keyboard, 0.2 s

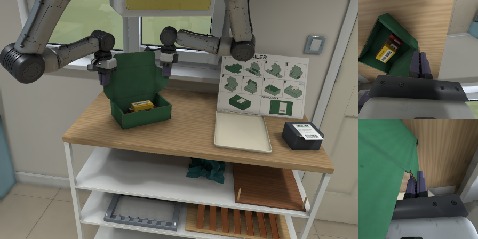R -30 478 1317, -1 100 2, 11 -2 99, 2. L -286 477 1170, -1 100 2, -91 -2 41, 2. Base. Camera 659, 3 48 88, 100 -6 0

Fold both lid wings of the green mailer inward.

R> a4 f1 s14 e15 j1 x2 L> d13 f1 s4 i1 q16 x2
